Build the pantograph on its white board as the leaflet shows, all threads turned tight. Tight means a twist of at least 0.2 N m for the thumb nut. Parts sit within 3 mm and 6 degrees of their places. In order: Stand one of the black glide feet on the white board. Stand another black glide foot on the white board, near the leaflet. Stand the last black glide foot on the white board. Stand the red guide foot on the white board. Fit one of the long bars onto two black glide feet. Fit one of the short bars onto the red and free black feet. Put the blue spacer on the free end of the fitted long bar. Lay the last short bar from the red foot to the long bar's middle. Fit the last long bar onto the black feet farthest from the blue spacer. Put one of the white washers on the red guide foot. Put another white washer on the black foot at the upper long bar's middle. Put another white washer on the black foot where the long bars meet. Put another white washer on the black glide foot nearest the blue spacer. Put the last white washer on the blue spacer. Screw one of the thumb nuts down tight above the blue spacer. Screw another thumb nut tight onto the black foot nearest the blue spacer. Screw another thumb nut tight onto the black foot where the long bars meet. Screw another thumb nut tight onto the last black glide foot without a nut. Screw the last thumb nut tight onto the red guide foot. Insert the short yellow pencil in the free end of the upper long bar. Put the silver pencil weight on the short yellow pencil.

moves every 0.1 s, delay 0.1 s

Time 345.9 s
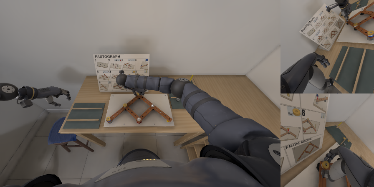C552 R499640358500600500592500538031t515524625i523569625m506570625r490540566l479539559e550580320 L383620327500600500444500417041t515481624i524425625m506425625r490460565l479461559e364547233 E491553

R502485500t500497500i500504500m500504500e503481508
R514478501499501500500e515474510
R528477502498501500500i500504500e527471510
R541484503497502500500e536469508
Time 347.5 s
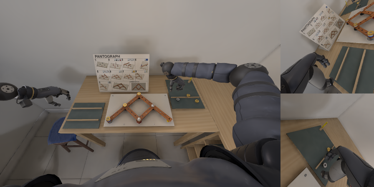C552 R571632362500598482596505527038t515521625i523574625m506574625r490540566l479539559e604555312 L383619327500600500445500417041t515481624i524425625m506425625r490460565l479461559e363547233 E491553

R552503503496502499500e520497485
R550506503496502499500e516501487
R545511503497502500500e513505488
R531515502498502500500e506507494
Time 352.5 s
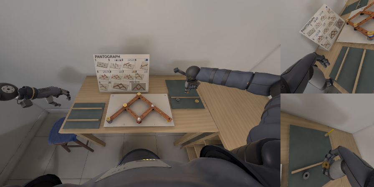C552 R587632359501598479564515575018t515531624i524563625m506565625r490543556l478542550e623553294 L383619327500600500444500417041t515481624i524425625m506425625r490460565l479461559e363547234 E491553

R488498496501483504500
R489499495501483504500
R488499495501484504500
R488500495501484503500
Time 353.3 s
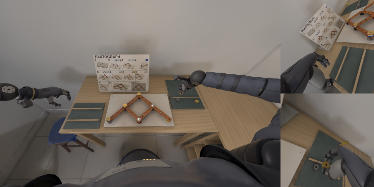C552 R576632355501599483516517597018t515531624i524563625m506565625r490543556l478542550e628553286 L383620327500600500444500417041t515481624i524425625m506425625r490460565l479461559e363547234 E491553

R489499495501484504500
R488499495501484503500
R488499495501483503500
R488499495501483503500
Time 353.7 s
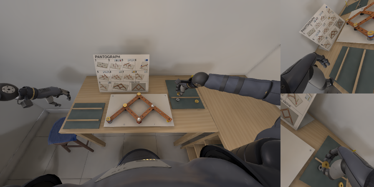C552 R571632353500599485490515598018t515531624i524563625m506565625r490543556l478542550e630553284 L383620327500600500444500417041t515481624i524425625m506425625r490460565l479461559e363547234 E491553

R488499495501483503500
R488499495501483503500
R489499496501483502500e500497501
R488499495501483502500e499495503
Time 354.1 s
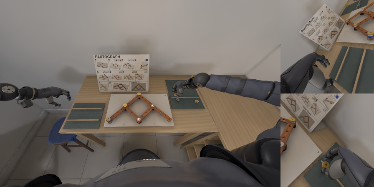C552 R566631350500599487464513592018t515531624i524563625m506565625r490543556l478542550e630552283 L383620327500600500444500417041t515481624i524425625m506425625r490460565l479461559e363547234 E491553

R487499495501483503500e499498502
R488499495501483503500
R488499495501483502500
R488499495501482502500
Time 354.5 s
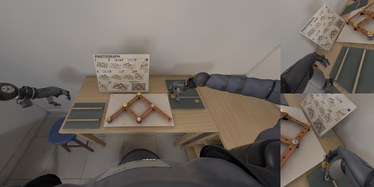C552 R560630348500599488441509580018t515531624i524563625m506565625r490543556l478542550e629551284 L383619327500600500444500417041t515481624i524425625m506425625r490460565l479461559e363547233 E491553

R488499495501482502500
R488499495502483502500
R488499495502483502500
R488499495501483502500
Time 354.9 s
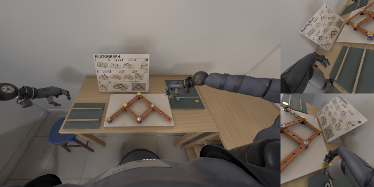C552 R555630346500600490421506561018t515531624i524563625m506565625r490543556l478542550e628552287 L383619327500600500445500417041t515481624i524425625m506425625r490460565l479461559e363547233 E491553

R488499495501482502500
R488499495501482502500
R488499495501482501500
R488499495501483501500e493499511
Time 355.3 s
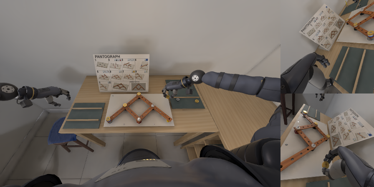C552 R549630344499600492407503538018t515531624i524563625m506565625r490543556l478542550e626554290 L383619327500600500445500417041t515481624i524425625m506425625r490460565l479461559e363547233 E491553

R487499495501483502500
R488499496501482502500
R488499495501482501500
R488499495502483501500
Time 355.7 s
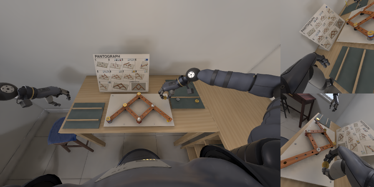C552 R544629342499600493401500511018t515531624i524563625m506565625r490543556l478542550e622554295 L383619327500600500445500417041t515481624i524425625m506425625r490460565l479461559e363547233 E491553

R487499494501483501500
R487499495501482501500
R488499496501482501500
R488499495501482501500
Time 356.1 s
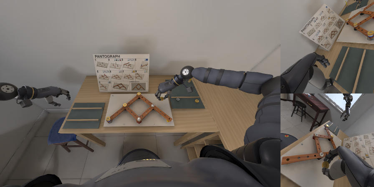C552 R538629340499600495401499484018t515531624i524563625m506565625r490543556l478542550e617556301 L383619327500600500445500417041t515481624i524425625m506425625r490460565l479461559e363547233 E491553

R488500495501483500500
R488499495501483500500e485501514
R488499495501482501500e485499514
R487500495502482501500
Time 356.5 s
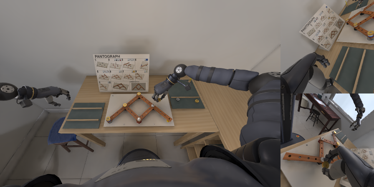C552 R533629338500600497409498458018t515531624i524563625m506565625r490543556l478542550e611558307 L383619327500600500444500417041t515481624i524425625m506425625r490460565l479461559e363547233 E491553

R487500495502483500500t503517494m499490496
R488500495501483500500
R489501495501483500500
R491502496501487500500
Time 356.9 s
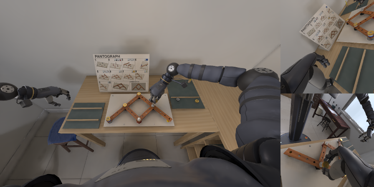C552 R527629336499600499424499435018t516531624i524563625m506564625r490543556l478542550e604559312 L383619327500600500444500417041t515481624i524425625m506425625r490460565l479461559e363547233 E491553

R494502497500491500500
R497502499500495500500
R498503500500498500500
hold
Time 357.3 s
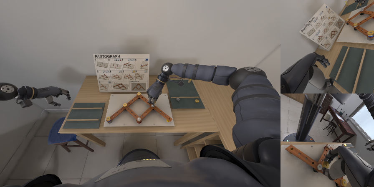C552 R525630335499600499432499426018t516531624i523563625m505564625r490543556l478542550e601560314 L383619327500600500445500417041t515481624i524425625m506425625r490460565l479461559e363547233 E491553

R500501499
R500501499t500517494i499492498m500491496
hold
hold
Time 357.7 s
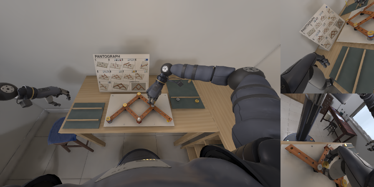C552 R525631334500600499433499426018t516531624i524563625m506564625r490543556l478542550e601560314 L383619327500600500445500417041t515481624i524425625m506425625r490460565l479461559e363547233 E491553

hold
hold
R500506500501499500500
R500512499
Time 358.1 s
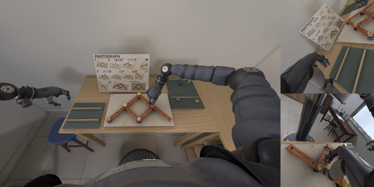C552 R525631335500600500433499426018t515531624i524563625m506564625r490543556l478542550e600560314 L383619327500600500445500417041t515481624i524425625m506425625r490460565l479461559e363547233 E491553

R500512499e496502502
R500509499500499499500
R500505500500493500500
R500504500500485500500
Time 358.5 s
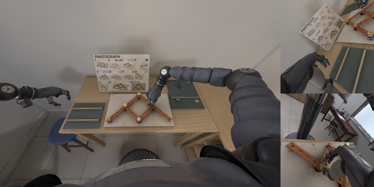C552 R525636334500600500435500424018t515531624i524563625m506564625r490543556l478542550e598562315 L383619327500600500444500417041t515481624i524425625m506425625r490460565l479461559e363547233 E491553

R500502500500482500500
R499501500500482500500
R500501500501482500500
R500502500501482500500
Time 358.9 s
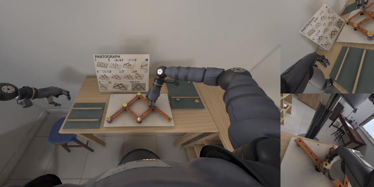C552 R525637334500600500457500410018t515531624i524563625m506564625r490543556l478542550e592563318 L383620327500600500444500417041t515481624i524425625m506425625r490460565l479461559e363547233 E491553

R500502500500482500500e484498508
R499501500500483500500
R499500501500490499500
R500500500
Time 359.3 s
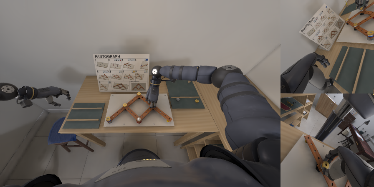C552 R524637334500600500482500402018t515531624i524563625m506564625r490543556l478542550e587562320 L383619327500600500445500417041t515481624i524425625m506425625r490460565l479461559e363547233 E491553

R500500500500500500500t501520494i498491497m500490496
Rt500517495i499492497m500491496
R500500500
hold
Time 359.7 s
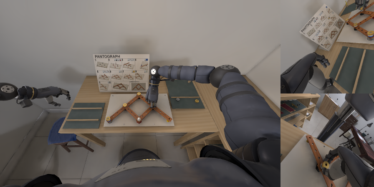C552 R524638334500600500483500402018t515531624i524563625m506564625r490543556l478542550e586563321 L383619327500600500445500417041t515481624i524425625m506425625r490460565l479461559e363547233 E491553

hold
R500502500
R500504500
R500504500
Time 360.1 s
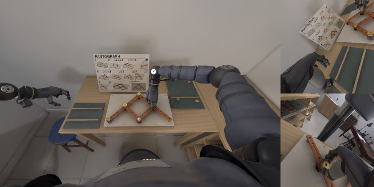C552 R524638334500600500482500402018t514530624i524563624m506564624r490543556l478542550e586563321 L383619327500600500445500417041t515481624i524425625m506425625r490460565l479461559e363547233 E491553

R500502500500512500500
R500502500500533500500t502520493i498492498m500490496
R501502500500548500500t503523492i498491497m500488495e537499482
R501502499500553501500t503526490i498489496m500487494
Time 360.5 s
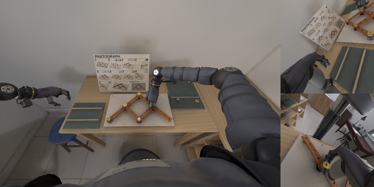C552 R525639334501600500452501412018t514531624i524563625m506564624r490543556l478542550e596563316 L383619327500600500444500417041t515481624i524425625m506425625r490460565l479461559e364547234 E491553

R501502500500554500500
R501502500500554500500e535492476
R501502500501548500500i498490497e526485482
R501502500501538501500e517485488
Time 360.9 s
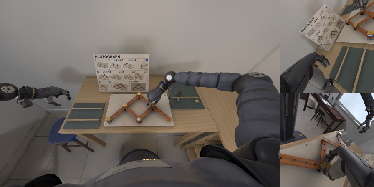C552 R525639334501600500404501473017t514531624i524562624m507564624r490543556l478542550e610560307 L383619327500600500444500417041t515481624i524425625m506425625r490460565l479461559e363547234 E491553

R501502500500531501500
R501502500499529500500
R500502499500528500500e509503491
R500502499500528500500e511519486
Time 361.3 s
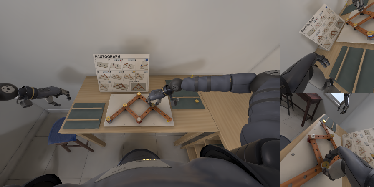C552 R525639334501600500402501520017t514531624i524563624m507565624r490543556l478542550e615557303 L383619327500600500444500417041t515481624i524425625m506425625r490460565l479461559e363547234 E491553

R500502499500528500500e511528483
R501502499500529500500t505525491
R501502500500535500500
R501502500500540500500
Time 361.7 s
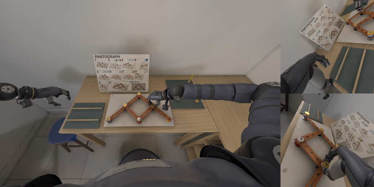C552 R524639334501600500420501560017t514531624i524563624m507565624r490543556l478542550e617568298 L383619327500600500444500417041t515481624i524425625m506425625r490460565l479461559e363547234 E491553

R500502500500545500500
R500502500500550500500
R500502500501553500500
R500502500500554499500e458533518
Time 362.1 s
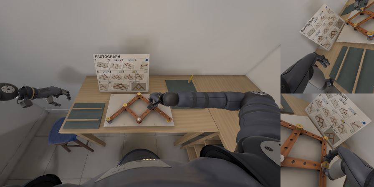C552 R524639334500600499477501597017t515531624i524563625m507564624r490543556l478542550e608582300 L383619327500600500445500417041t515481624i524425625m506425625r490460565l479461559e363547234 E491553

R500502500500554499500t502514495i499494498m499492497
R500502500500554499500t500501500i500499500m500499500e452530513
R500502499500544499500t500499500i500501500m500501500e461517512
R500502499500522499500t500498500i500503500m500503500
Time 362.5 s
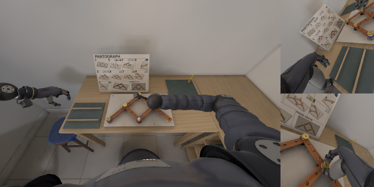C552 R524639334499600500554501584019t514530624i524563625m507565624r490543556l478542550e590592307 L383619327500600500445500417041t515481624i524425625m506425625r490460565l479461559e364547234 E491553

Rt500497500i500504500m500503500
Rm500503500
Ri500502500m500502500
R500499500500490500500t501497500m500499500r500499504l500499503
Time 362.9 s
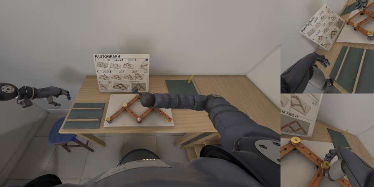C552 R524640334500600500563500578026t514527624i524567625m507569624r490543556l478542550e588593307 L383619327500600500445500417041t515481624i524425625m506425625r490460565l479461559e363547234 E491553

R500500500500469500500i500501500m500499500
R501500500500453500500i500501501m499500501r500498507l501498506e541471494
R502499499500448500500t500499500i500501501l500499503
R502499499500447501500r500500504
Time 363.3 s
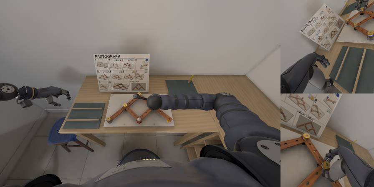C552 R524639334501600500516500599029t515524624i524568625m507569625r490541561l478540555e603582304 L383619327500600500444500417041t515481624i524425625m506425625r490460565l479461559e364547233 E491553

R501500499500447501500i499501500r500500502l500500502e539466482
R500499500500449500500r500500502
R500499501499453500500
R501499500499456501500r500500502l501500502
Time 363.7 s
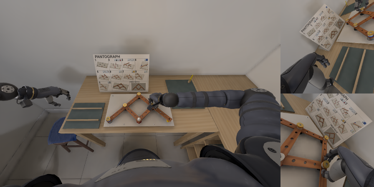C552 R524640333502600500442501581030t515524624i523569626m506569625r490541565l478540557e616569299 L383619327500600500444500417041t515481624i524425625m506425625r490460565l479461559e363547234 E491553

R501499501500463502500e504471505
R500499501500470502500
R500499501500473501500l500499501
R500499501500473500500
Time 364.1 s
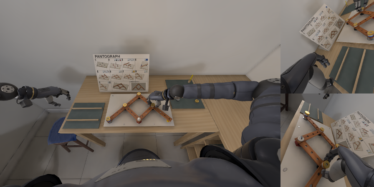C552 R525639333501600500409501541030t515524624i523570626m506569625r490541566l479540559e616558302 L383619327500600500445500417041t515481624i524425625m506425625r490460565l479461559e363547233 E491553

R501499502500473500500
R501500501500473500500e493504506
R500500500500472500500e495517502
R500500499500470500500e493523502
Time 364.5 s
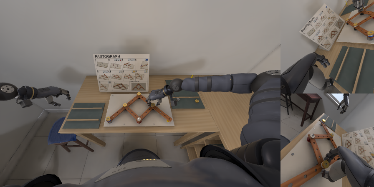C552 R525639334501600500400501500030t515524624i523570626m506569625r490541566l478539560e613559305 L383619327500600500444500417041t515481624i524425625m506425625r490460565l479461559e363547233 E491553

R500500500500461500500
R499500500500451500500i500499500
R498499501499447500500t500507499i500496499m500496499r500500499l500501499
R499500501499447500500t500503500i500496500m500496500r500499500l501500500
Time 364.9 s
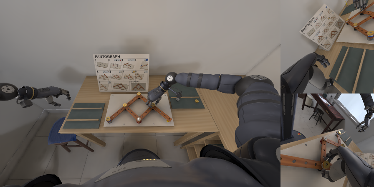C552 R525639334500600501420501441030t515524624i523569625m506569625r490541566l478539560e601566312 L383619327500600500445500417041t515481624i524425625m506425625r490460565l479461559e363547233 E491553

R500500501500447500500t500504500i500495500m500495500e459501523
R500499500501451500500t500502500m500496500
R500499500501470499500t500498500i500495500m500495500
R501500501500493499500t500504499i500497499m500498499
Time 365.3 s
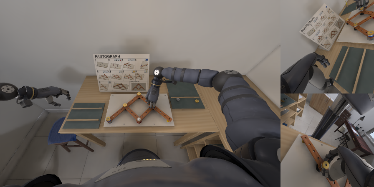C552 R524639334499600500480500402021t515528624i523565626m506564625r490540566l479539560e587566319 L383619327500600500444500417041t515481624i524425625m506425625r490460565l479461559e364547233 E491553

R502501501500521499500t501515496i499492498m500495498r500500498l500501498
R502501500501544499500t502525492i498488496m500490495r500500497l500500497e534499484
R502500500501553500500t504526491i498486495m499488494r500500497
R502500499500554500500t505526491i498485495m499487494r500500497l501500497e542496475
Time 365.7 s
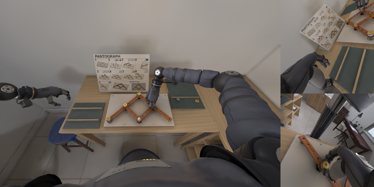C552 R524639334500600501444501417017t513530623i524563625m506563625r490540564l479539558e599566313 L383619327500600500445500417041t515481624i524425625m506425625r490460565l479461559e363547233 E491553

R501500499500554500500r500500497
R501500499500552500500m500487495r500500497l501501498e534488476
R501500499500544501500r500500497l500500498
R501501499501536501500e516487488
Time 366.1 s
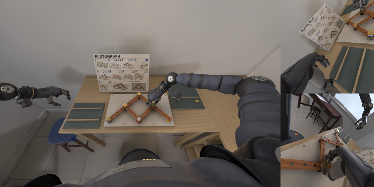C552 R525639334501600500402501481017t513531624i524563625m506562625r490540561l479540555e612563304 L383619327500600500444500417041t515481624i524425625m506425625r490460565l479461559e364547233 E491553

R501501499501532500500t506525490r500501497l500500498
R500501498500531500500e510500490
R500501497499530501500e510514486
R500500497500530501500r500501498l500501499e509524483
